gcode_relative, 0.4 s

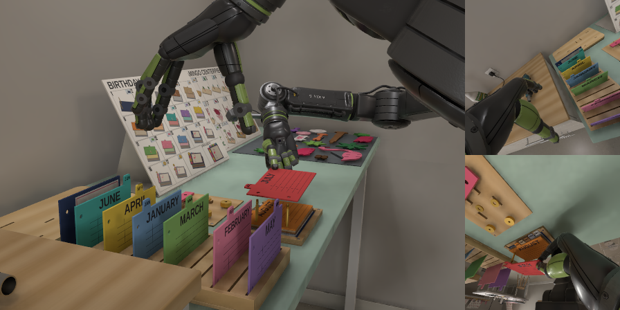R 455 -225 68, -24 96 -13, -16 -17 -97, 0, tips 15 41 124, 16 53 125, 7 45 62, -10 43 56, -22 41 51. L 457 239 240, 0 0 -100, -100 0 0, 96, tips 15 12 123, 21 -106 124, 4 -106 125, -13 -107 122, -28 -104 102. Base. Camera 261 763 331, 27 -93 -23, -96 -29 2

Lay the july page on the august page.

T1 G91 G1 X2.6 Y0.9 Z-12.6 A2.6 B-0.1 C0.5 S0.0
T2 G91 G1 X-0.3 Y0.0 Z0.1
